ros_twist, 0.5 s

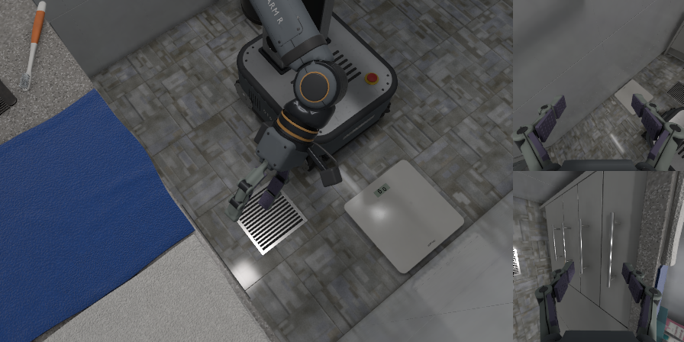R 396 -548 784, 18 -72 -67, 0 -68 73, 82. L 444 255 886, 69 -30 -66, -57 -78 -24, 106. Camera 576 -651 1459, -31 21 -93, 61 80 -3

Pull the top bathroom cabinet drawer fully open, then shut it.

right_twist: {linear: {x: -0.002, y: 0.012, z: 0.004}, angular: {x: 0.00, y: 0.00, z: 0.00}}
right_gripper: {position: 0.106}
left_twist: {linear: {x: 0.000, y: 0.000, z: 0.000}, angular: {x: 0.00, y: 0.00, z: 0.00}}
left_gripper: {position: 0.106}
